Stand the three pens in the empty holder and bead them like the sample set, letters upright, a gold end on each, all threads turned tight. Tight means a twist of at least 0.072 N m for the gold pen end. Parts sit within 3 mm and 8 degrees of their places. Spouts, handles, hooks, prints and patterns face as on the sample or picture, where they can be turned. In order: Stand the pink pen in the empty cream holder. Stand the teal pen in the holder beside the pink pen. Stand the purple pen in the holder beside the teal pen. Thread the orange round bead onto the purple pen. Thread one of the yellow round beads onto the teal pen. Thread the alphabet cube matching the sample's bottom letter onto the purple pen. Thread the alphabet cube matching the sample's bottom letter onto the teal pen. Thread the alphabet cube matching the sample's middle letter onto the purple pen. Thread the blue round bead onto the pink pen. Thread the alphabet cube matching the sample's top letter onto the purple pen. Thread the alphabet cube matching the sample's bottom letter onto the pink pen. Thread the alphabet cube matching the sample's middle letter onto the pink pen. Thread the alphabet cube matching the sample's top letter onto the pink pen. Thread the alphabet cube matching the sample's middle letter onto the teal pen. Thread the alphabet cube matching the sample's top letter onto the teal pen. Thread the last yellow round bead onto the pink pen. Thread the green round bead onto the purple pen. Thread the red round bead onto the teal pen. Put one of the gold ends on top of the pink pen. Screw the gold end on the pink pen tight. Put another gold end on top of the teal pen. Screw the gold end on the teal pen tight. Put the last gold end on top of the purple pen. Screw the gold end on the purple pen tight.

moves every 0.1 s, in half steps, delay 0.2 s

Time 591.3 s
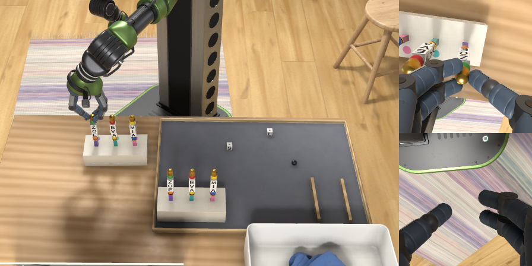C547 R428865716499600500438500421027t500477645i512522647m488522647e426729728 L433779532501600501400501502004t500511645i512489646m488490646e489718610

L503500505502618502500
L503500505502618502500
L504500503500618500500
L504500503502612500500t500495498i500505498m500504498
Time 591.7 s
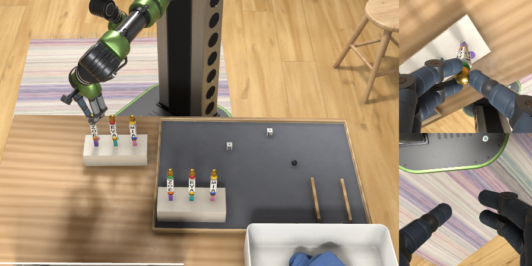C547 R428865716499600500438500421027t500477645i512522647m488522647e426729728 L434779532501600500428500569004t500511645i512489646m488490646e484710598

L501498504502582500500t500498499i500502499m500501499
L499498504502538500500t500501500i500499500m500499500
L500500502500474500500t500502500i500498500m500498500
L500500500498422500500t500503500i500497500m500497500
